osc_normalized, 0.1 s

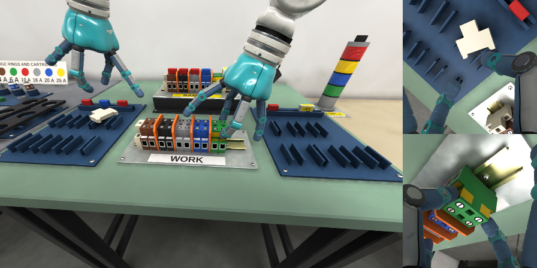R 414 -1 50, -3 34 -94, -100 -7 0, 38, tips 0 -25 122, 76 0 122, 0 27 122, -75 0 122. L 458 282 108, -1 32 -95, 100 1 0, 34, tips 0 24 123, 96 0 109, 0 -23 123, -96 0 109. Base. Head 7 36. Camera 164 11 207, 80 10 -59, 13 -99 0

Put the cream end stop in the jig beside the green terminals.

[0.015, -0.012, 0.045, 0.000, 0.000, 0.000, 0.34, 0.000, 0.000, 0.000, 0.007, 0.000, -0.007, 0.000, 0.000, 0.000, -0.008, 0.000, -0.007, 0.008, 0.031, -0.026, -0.052, 0.017, -0.069, 0.44, 0.000, 0.000, 0.000, 0.000, 0.000, 0.000, 0.000, 0.000, 0.000, 0.000, 0.000, 0.000, 0.000, 0.000, 0.000, 0.000, 0.000]
